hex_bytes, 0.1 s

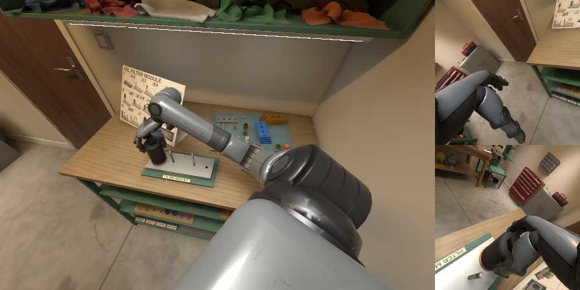R -261 501 441, 0 100 0, -98 0 -21, 62, tips 17 5 124, 27 84 125, 6 84 125, -13 40 67. L -547 371 48, 0 100 0, 74 0 -67, 96, tips 17 13 122, 29 -106 123, 6 -107 125, -18 -107 121. Base. Head -48 48. Camera 624, 0 74 67, 100 0 0

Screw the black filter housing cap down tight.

7FB8068027F6806AA18C78078757ED7FA7C77FA8007C57F3800800800800800800800800800000800800800800800800800800800800800800800800800800800
